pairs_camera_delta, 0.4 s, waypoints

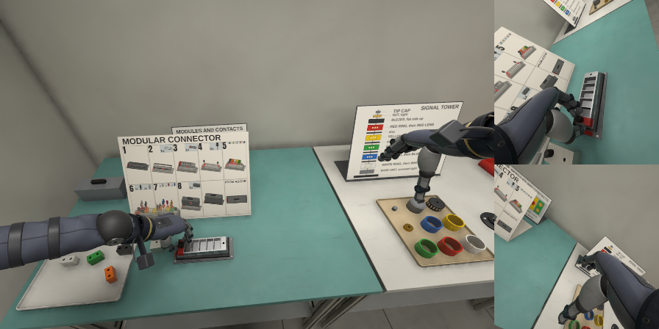R 326 22 443, 0 73 68, -10 -68 73, 96, tips 15 -12 123, 21 106 124, 4 106 125, -13 107 122, -28 104 102. L -200 238 623, 0 74 67, -73 46 -50, 18, tips 15 -30 124, 24 -64 125, 6 -64 126, -10 -40 66, -22 -39 59. Base. Head -6 43. Camera 655, 0 -73 -68

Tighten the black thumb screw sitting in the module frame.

R: position x=+0 y=+1 z=+0 | L: position x=+0 y=-1 z=+1 rotation rx=+0.3 ry=-25.4 rz=-23.0 grip=-1 thumb thumb_x=+0 thumb_y=+0 thumb_z=+0 index index_x=+0 index_y=+1 index_z=+0 middle middle_x=+0 middle_y=+0 middle_z=+0 ring ring_x=+0 ring_y=+0 ring_z=+0 little little_x=+0 little_y=+0 little_z=-1 | base forward=+0 left=+0 turn_left=+0.0
